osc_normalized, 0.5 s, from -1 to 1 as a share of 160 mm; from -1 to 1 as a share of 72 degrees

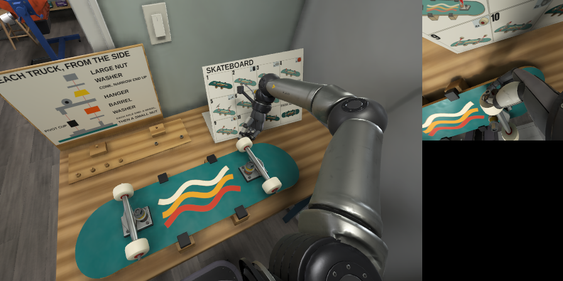R 458 -310 105, -32 85 -42, -3 -45 -89, 2, tips 13 28 104, 14 49 105, 5 36 60, -8 34 53. Base. Head -25 52. Camera 119 -35 636, 56 -26 -79, -42 -91 0

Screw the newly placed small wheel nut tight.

[-0.007, 0.014, 0.014, -0.551, 0.015, 0.004, 1.00, 0.000, -0.006, 0.000, 0.000, 0.000, 0.000, 0.001, 0.001, -0.031, 0.000, 0.000, -0.022, 0.000, 0.000, 0.000, 0.000, 0.000]
